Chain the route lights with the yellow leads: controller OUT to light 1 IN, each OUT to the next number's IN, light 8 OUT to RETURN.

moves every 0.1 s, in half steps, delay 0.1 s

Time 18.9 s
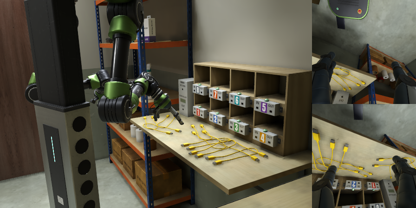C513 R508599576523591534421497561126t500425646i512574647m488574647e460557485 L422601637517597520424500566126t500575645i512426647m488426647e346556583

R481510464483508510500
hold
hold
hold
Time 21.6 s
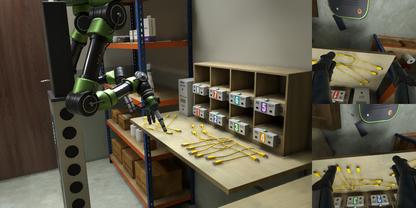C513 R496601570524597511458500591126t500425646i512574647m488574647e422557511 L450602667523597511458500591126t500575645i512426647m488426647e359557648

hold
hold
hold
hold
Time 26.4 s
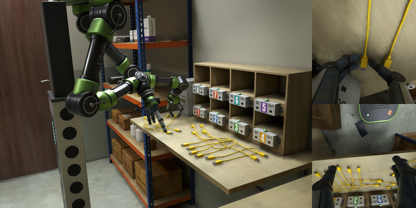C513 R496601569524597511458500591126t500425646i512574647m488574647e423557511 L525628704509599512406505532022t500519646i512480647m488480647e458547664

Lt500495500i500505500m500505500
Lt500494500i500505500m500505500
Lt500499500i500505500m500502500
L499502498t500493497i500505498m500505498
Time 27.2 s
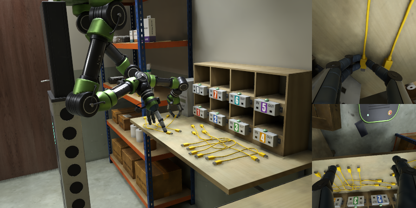C513 R496601569524597511458500591126t500425646i512574647m488574647e423557511 L525628704510599512406505532009t500512644i512485646m488485646e458547664

Lt500473485i500524489
Lt500476487i500522490m500522490
Lt500481491i500518493m500518493
Lm500517493
L497496500502500499500t500478489i500520492m500519492
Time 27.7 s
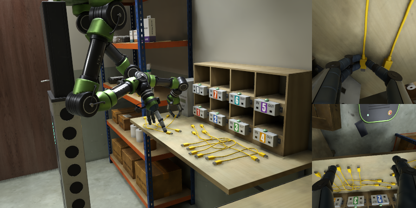C513 R496601569524597511458500591126t500425646i512574647m488574647e423557511 L525628704510599512406505532009t500512644i512485646m488485646e458547664

L493482498504502492500t500476487i500522490m500522490
L488464491508506484500m500521490
L490442470508520484500t500481491i500518493m500517493
L498430447506538488500t500480490i500519492m500518492
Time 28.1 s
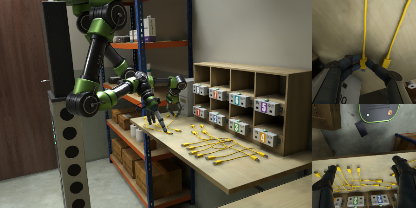C513 R496601569524597511458500591126t500425646i512574647m488574647e423557511 L525626703513598514406508533009t500512644i512485646m488485646e454551663

L516436424500558500500t500477488i500521491m500521491
L532456409494572509500t500474486i500523489m500523489
L546474401492580513500t500473484i500524488m500524488
L554484401492582509500t500478489i500520491m500520491
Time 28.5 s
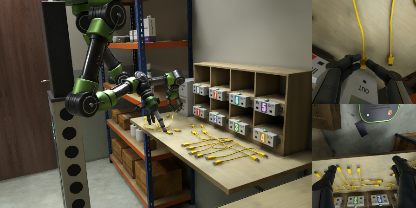C513 R496601569524596511458500591126t500425646i512574647m488574647e423557511 L527615690519598508423510563009t500511644i512485646m488485646e446556656

L562492415492578503500t500482492i500518493m500517493
L567498436494568499500
L563506468496546498500t500481491
L554510495499524498500t500478489i500520491m500519491
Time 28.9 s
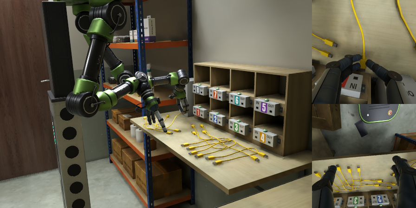C513 R496601569524597511458500591126t500425646i512574647m488574647e423557511 L537614677517599497454510588010t500512644i512485646m488485646e450555652

L533508508t500475487i500522490m500522490
L516504508t500473484i500524488m500524488
Lt500475486i500523489m500522490
Lt500481491i500518492m500517493
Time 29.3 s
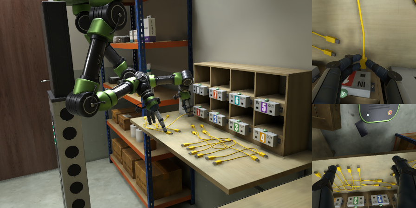C513 R496601569524597511458500591126t500425646i512574647m488574647e423557511 L544616676516598495464511593009t500511644i512485646m488486646e456551652

L496498498499500498500t500482491
hold
hold
hold
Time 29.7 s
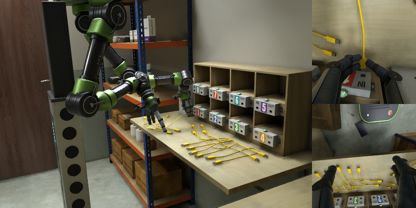C513 R496601569524597511458500591126t500425646i512574647m488574647e423557511 L544616676517598494464512593010t500512644i512485646m488485646e455551652

hold
hold
L497498502
hold
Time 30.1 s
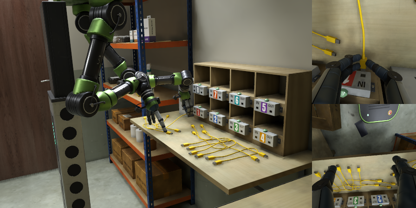C513 R496601569524597511458500591126t500425646i512574647m488574647e423557511 L544616676517598494464512593010t500512644i512485646m488485646e455551652

hold
L497498500
hold
hold
hold
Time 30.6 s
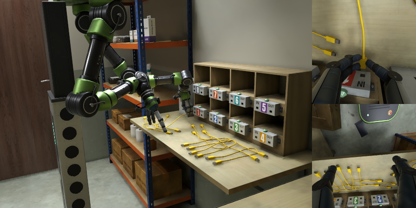C513 R496601569524597511458500591126t500425646i512574647m488574647e423557511 L544616676517598494464512593010t500512644i512485646m488485646e455551652

hold
hold
L505496504501500502500
L511496504
L518496507501500502500
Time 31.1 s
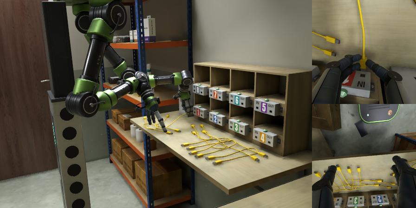C513 R496601569524597511458500591126t500425646i512574647m488574647e423557511 L544616676517598494464512593010t500512644i512485646m488485646e456551652

L515498507501500502500
L515496507
L512498506
L512498506
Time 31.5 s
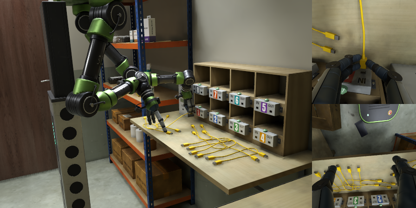C513 R496601569524597511458500591126t500425646i512574647m488574647e423557511 L547615677516599495464510593010t500512644i512485646m488485646e459548653

L509498506t500482492
L504498505
Lt500481491i500520491m500519492
L501498502t500478488i500522489m500521490
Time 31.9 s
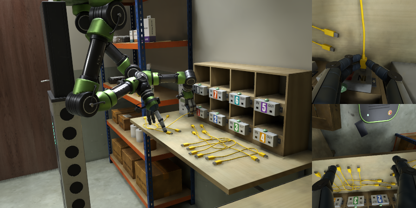C513 R496601569524597511458500591126t500425646i512574647m488574647e423557511 L549615678515599495464510593010t500512644i512485646m488486646e462546653

Lt500475487i500524488m500523489
Lt500474485i500525487m500524488
Lt500474486
L505496504
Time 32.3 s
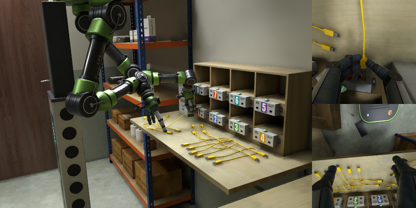C513 R496601569524597511458500591126t500425646i512574647m488574647e423557511 L549615678515599495464510593009t500512644i512486646m488486646e462546653

L509496506
L514496509
L516498508
L517498510
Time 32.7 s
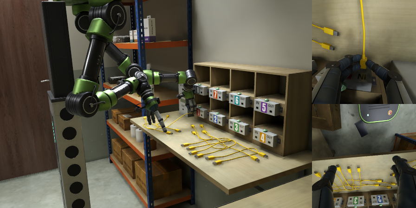C513 R496601569524596511458500591126t500425646i512574647m488574647e423557511 L550615679515599495464510593009t500512644i512486646m488486646e463545654

L517496510
L517496510
hold
hold
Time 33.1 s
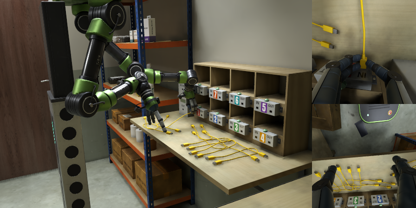C513 R495601569524596511458500591126t500425646i512574647m488574647e423557511 L551616679515599495464510593009t500512644i512485646m488486646e466543654

hold
L502496503t500486494i500513495m500513495
L497496500t500500499i500501500m500501500
L494496499t500501500i500499500m500499500
Lt500502500i500498500m500497500
Lt500503500i500497500m500497500
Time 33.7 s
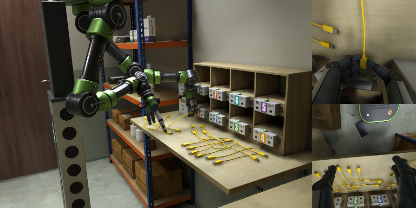C513 R496601569524597511458500591126t500425646i512574647m488574647e423557511 L551615679515599495464510593013t500514645i512484647m488484646e464544654

L493492498t500509500i500492500m500492500
L480478493500498500500t500517501i500485500m500486500
L463464490499494498500i500488500m500488500
L431462504499476496500i500493500
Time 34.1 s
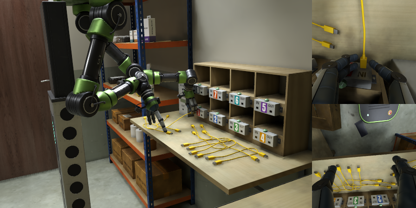C513 R496601569524597511458500591126t500425646i512574647m488574647e423557511 L550614679516599495464510593030t500523645i512476647m488477647e463545654

L405468526500458493500
L384486555502436489500
L377502576503422483500
L375516587507414475500
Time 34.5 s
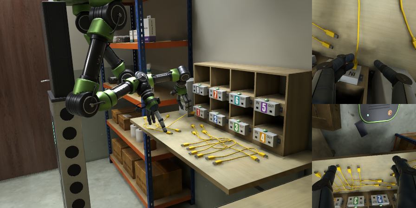C513 R496601569524597511458500591126t500425646i512574647m488574647e423557511 L537609682521598499446512583046t500532646i512469647m488469647e450554653

L379522589510414470500
L390528586511418474500
L406532579508428484500
L447538559498448501500
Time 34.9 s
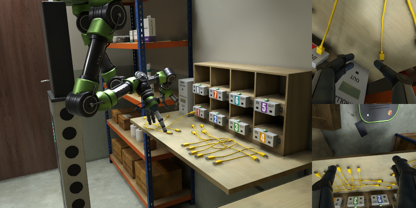C513 R496601569524597511458500591126t500425646i512574647m488574647e423557511 L517612698532593516415521548046t500532646i512469647m488469647e432562655

L484538539493470515500
L505526521492488516500
L506512508496496511500
hold
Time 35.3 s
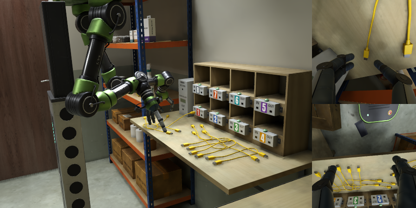C513 R496601569524597511458500591126t500425646i512574647m488574647e423557511 L511618706525594522405519526046t500532646i512469647m488469647e434561658

hold
hold
hold
hold
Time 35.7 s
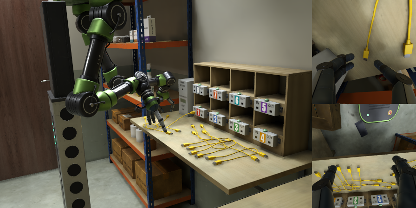C513 R496601569524596511458500591126t500425646i512574647m488574647e423557511 L511618707523595521405517526046t500532646i512469647m488469647e435561658

L500500500
hold
hold
hold
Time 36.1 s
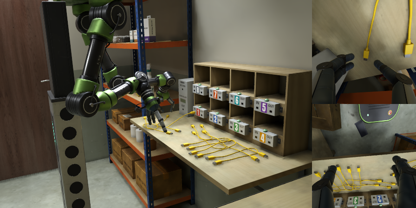C513 R496601569524597511458500591126t500425646i512574647m488574647e423557511 L511619707523595521405517526046t500532646i512469647m488469647e435561658

hold
L501512502493500510500t500496500i500505500m500504500
L504524502487502522500t500495500m500505500
L504534502485502526500t500495500i500505500m500505500
